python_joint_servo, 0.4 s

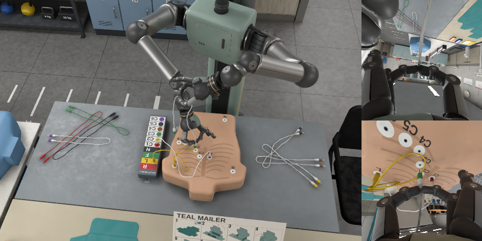R joints 112 5 -117 94 -36 4 33, 568 150 156, 25 45 -86, -87 49 0, 1, tips 0 -12 130, 23 81 144, 0 7 131, -23 86 142. L joints 116 50 -81 97 -57 27 12, 610 91 488, 37 -73 -57, 87 49 -8, 0, tips 0 1 129, 23 -88 141, 0 -13 130, -23 -77 145. Torso joints 681. Base. Camera 1380 565 1571, -51 -31 -81, -50 87 -2
right.servo_j([1.949, 0.091, -2.050, 1.637, -0.628, 0.070, 0.579])
right.gripper.move(0.001)
right.move_thumb(0.000, -0.012, 0.130)
right.move_index(0.023, 0.081, 0.144)
right.move_middle(0.000, 0.007, 0.131)
right.move_ring(-0.023, 0.086, 0.142)
left.servo_j([2.027, 0.866, -1.416, 1.696, -0.999, 0.466, 0.204])
left.gripper.move(0.000)
left.move_thumb(0.000, 0.001, 0.129)
left.move_index(0.023, -0.088, 0.141)
left.move_middle(0.000, -0.013, 0.130)
left.move_ring(-0.023, -0.077, 0.145)
torso.move(0.681)
base.move(0.000, 0.000, 0.000)

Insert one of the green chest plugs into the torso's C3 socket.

right.servo_j([1.932, 0.085, -2.055, 1.632, -0.625, 0.053, 0.578])
right.gripper.move(0.000)
right.move_thumb(0.000, 0.002, 0.121)
right.move_index(0.023, 0.078, 0.145)
right.move_middle(0.000, -0.014, 0.116)
right.move_ring(-0.023, 0.079, 0.145)
left.servo_j([2.007, 0.877, -1.416, 1.714, -0.985, 0.453, 0.200])
left.move_thumb(0.000, -0.004, 0.125)
left.move_middle(0.000, -0.004, 0.126)
left.move_ring(-0.023, -0.078, 0.145)
